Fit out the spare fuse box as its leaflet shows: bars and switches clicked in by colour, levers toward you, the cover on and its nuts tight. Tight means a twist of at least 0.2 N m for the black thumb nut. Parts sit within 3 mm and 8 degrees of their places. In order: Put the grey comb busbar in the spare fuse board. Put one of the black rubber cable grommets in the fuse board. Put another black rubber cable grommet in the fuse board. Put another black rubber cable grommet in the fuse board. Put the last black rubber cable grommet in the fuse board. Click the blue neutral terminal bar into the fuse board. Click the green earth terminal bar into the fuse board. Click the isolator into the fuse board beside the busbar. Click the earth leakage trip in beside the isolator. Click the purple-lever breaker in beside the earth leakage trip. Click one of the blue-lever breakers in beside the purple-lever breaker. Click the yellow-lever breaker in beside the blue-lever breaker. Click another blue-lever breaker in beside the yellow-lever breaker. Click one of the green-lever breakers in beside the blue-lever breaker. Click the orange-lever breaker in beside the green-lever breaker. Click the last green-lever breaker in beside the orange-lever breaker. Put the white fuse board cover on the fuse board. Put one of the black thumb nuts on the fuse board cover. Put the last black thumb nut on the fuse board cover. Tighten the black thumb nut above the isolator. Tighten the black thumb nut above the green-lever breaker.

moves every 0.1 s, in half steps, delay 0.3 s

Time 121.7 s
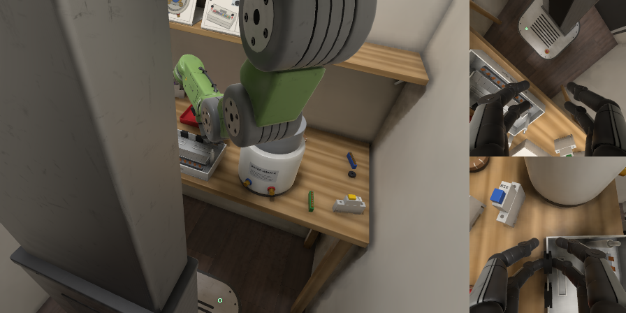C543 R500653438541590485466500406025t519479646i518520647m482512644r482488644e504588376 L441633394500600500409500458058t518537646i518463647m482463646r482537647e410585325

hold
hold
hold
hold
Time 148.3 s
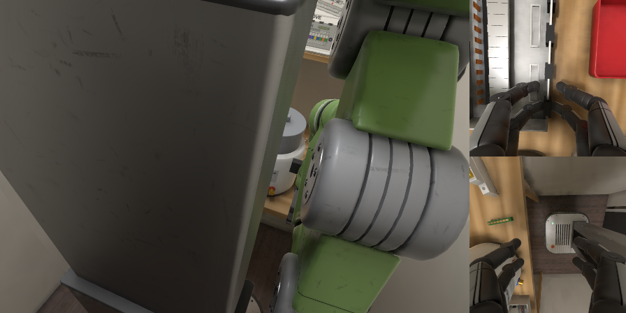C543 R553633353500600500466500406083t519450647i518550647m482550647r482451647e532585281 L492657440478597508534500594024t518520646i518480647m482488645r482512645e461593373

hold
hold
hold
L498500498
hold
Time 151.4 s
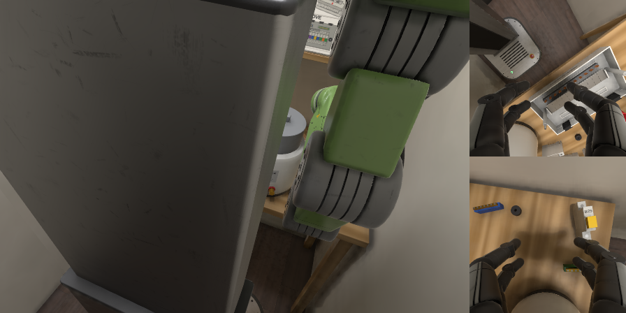C543 R594648401536593499487504401083t519450647i518550647m482550647r482450647e546599329 L468634395498600502439497579057t518537646i518464647m482463647r482537646e435587326

R584510577497490492500
R574506568497490494500 Le504512501
R563504560499492496500e537496561 Le505506503
R549502546500494498500
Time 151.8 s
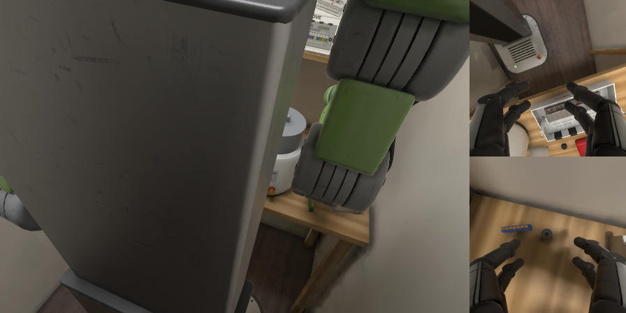C543 R611650418541591499494502400083t519450647i518550647m482550647r482450647e555596348 L464632386500600500426500567057t518537646i518464647m482463647r482537646e433584317

R540500537500494498500
R528504526
R521506519502498498500
R512506510502498498500
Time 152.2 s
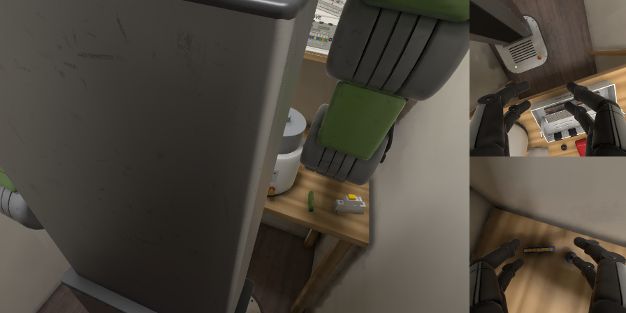C543 R623651429543590499498500400083t519450647i518550647m482550647r482450647e562594360 L464633386500600500426500567057t518537646i518464647m482463647r482537646e433585317

R505504503
hold
R500498500500500500500
hold
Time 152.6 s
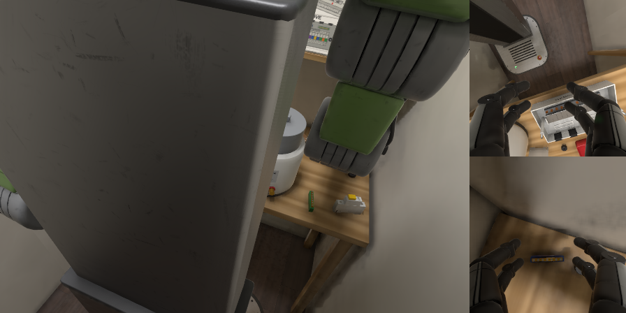C543 R626653432544590500500500400083t519450647i518550647m482550647r482450647e564592363 L464633386500600500426500568057t518537646i518464647m482463647r482537646e433585317

hold
hold
hold
R497498496
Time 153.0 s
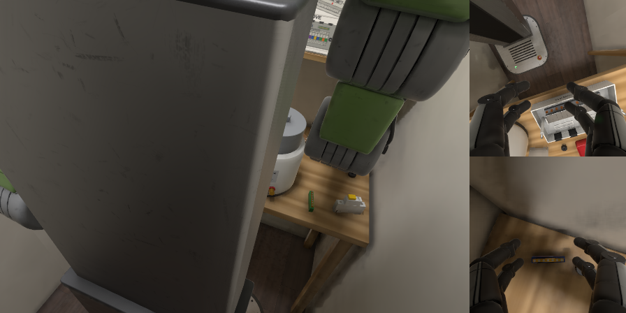C543 R626653432544590500500500400083t519450647i518550647m482550647r482450647e564592364 L464633386500600500426500568057t518537646i518464647m482463647r482537646e433585317

hold
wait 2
R498512498
R496528499
R496534499500498500500
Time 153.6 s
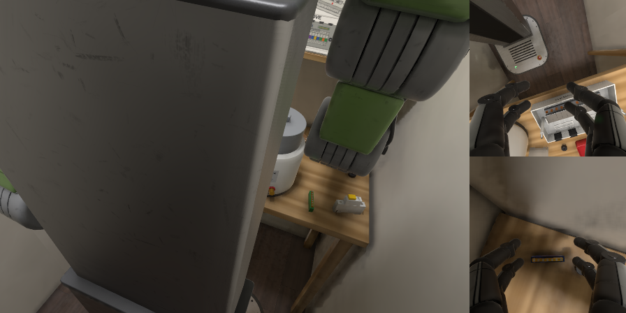C543 R626653432544590500500500400083t519450647i518550647m482550647r482450647e564592363 L464633386500600500426500568057t518537646i518464647m482463647r482537646e433585317

R498528498
R500518498
R500510498502500500500
hold
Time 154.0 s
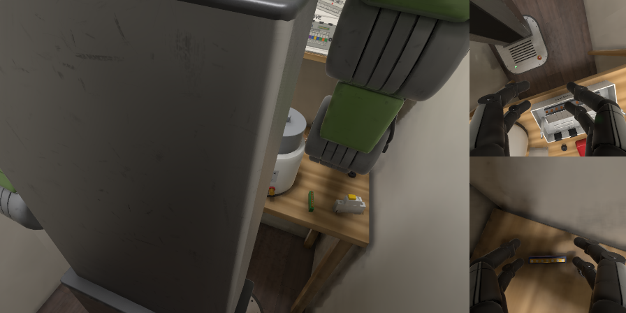C543 R625659432544590500501500400083t519450647i518550647m482550647r482450647e564593363 L464633386500600500426500568057t518537646i518464647m482463647r482537646e433585317

hold
hold
Rm500491500r500509500
Rm500481500r500518500
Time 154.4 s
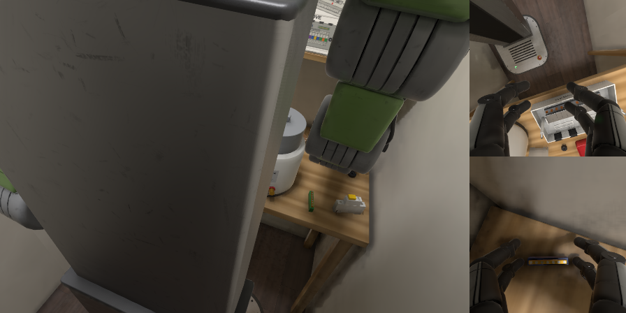C543 R625660432544590501501500400083t519450647i518550647m482550647r482450647e564593363 L464633386500600500426500568057t518537646i518464647m482463647r482537646e433585317

Rr500517500
Rm500487500r500512500
Rm500481498r500518498
Rr500519498
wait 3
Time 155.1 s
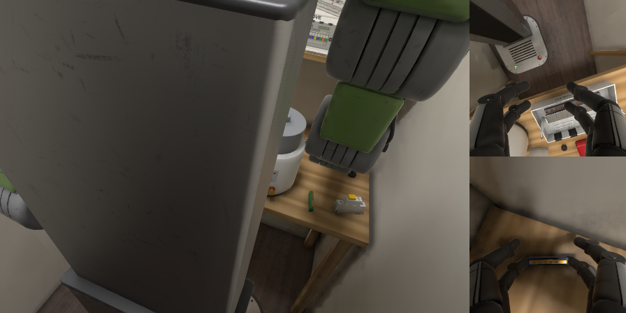C543 R625660432544590501501500400084t519450647i518550647m482540648r482460648e564593363 L464633386500600500426500568057t518537646i518464647m482463647r482537646e433585317

R497486496
R495472495502502500500
R486464488504506499500
R475464477504512501500
R459468463508520503500
R445470451512528502500
R426476436517536504500
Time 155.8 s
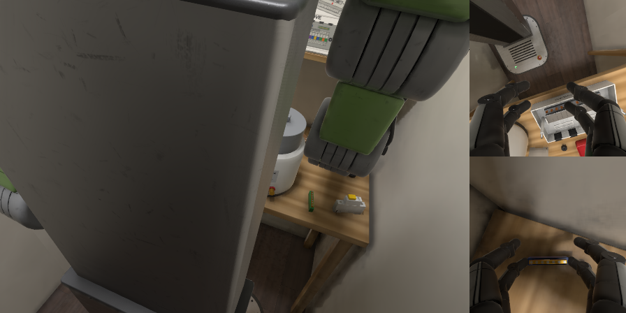C543 R624655430544590501498502400084t519450647i518550647m482540648r482460648e562595360 L464633386500600500426500568057t518537646i518464647m482463647r482537646e433585317

R415478425519542505500
R410480418519546509500
R410480418518548510500
R410480418516548512500
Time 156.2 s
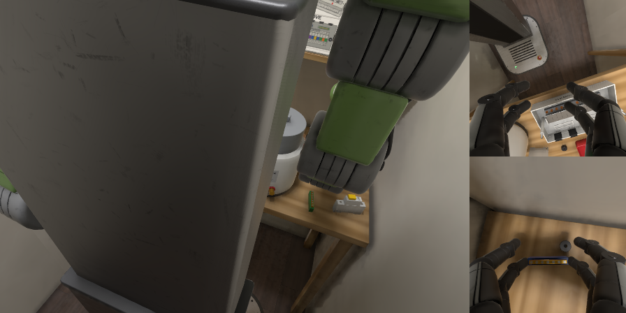C543 R611649420542591502477512403084t519450647i518550647m482540648r482460648e553599346 L464633386500600500426500568057t518537646i518464647m482463647r482537646e433585317

R412480417514548514500
R415478413515550518500
R417478413515552520500
R417480411513552520500
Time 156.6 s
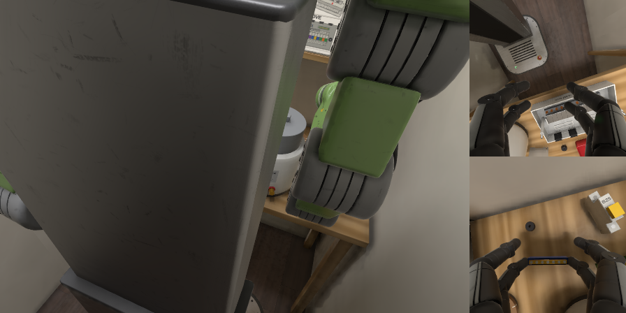C543 R592645403536593501446522419084t519450647i518550647m482540648r482460648e546601328 L464633386500600500426500568057t518537646i518464647m482463647r482537646e433585317

R417482411509552523500
R417482411507552523500
R419482410506552525500
R421484412504550526500
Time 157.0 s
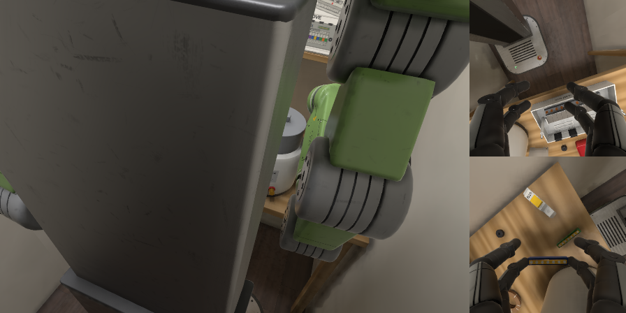C543 R575640385524597501419521446084t519450647i518550647m482540648r482460648e541599310 L464633386500600500426500568057t518537646i518464647m482463647r482537646e433585317

R424484418501548524500
R438488434501540518500
R457492454500528514500
R477498477499514508500
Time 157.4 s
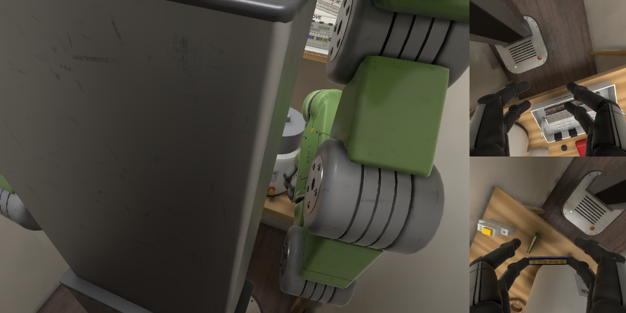C543 R558636367508600501403508479084t519450647i518550647m482540648r482460648e539594292 L464633386500600500426500568057t518537646i518464647m482463647r482537646e433585317

R491500491
hold
R500500502498500502500
R500500502
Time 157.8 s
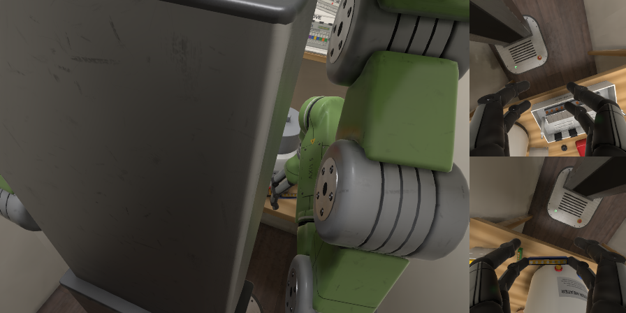C543 R550635359501600501400501495084t519450647i518550647m482540648r482460648e539592285 L464632385500600500426500568057t518537646i518464647m482463647r482537646e433585317

hold
hold
hold
R502502502
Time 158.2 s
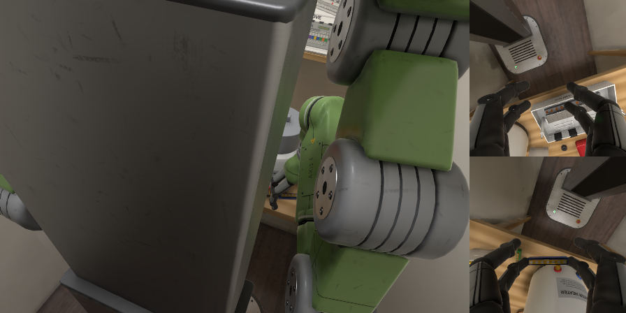C543 R550635359500600500400500496084t519450647i518550647m482540648r482460648e539592285 L464633386500600500426500568057t518537646i518464647m482463647r482537646e433585317

hold
R500502502
hold
hold
hold
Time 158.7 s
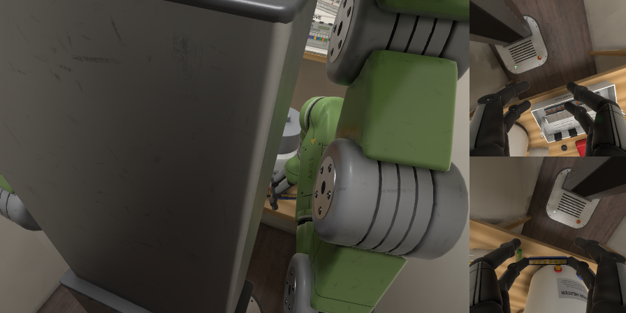C543 R550635359500600500400500495084t519450647i518550647m482540648r482460648e539592286 L464633386500600500426500568057t518537646i518464647m482463647r482537646e433585317

B500503500
B500511500
B500523500
R494498503500500498500 L494502503500500498500 B500536500
B500546500
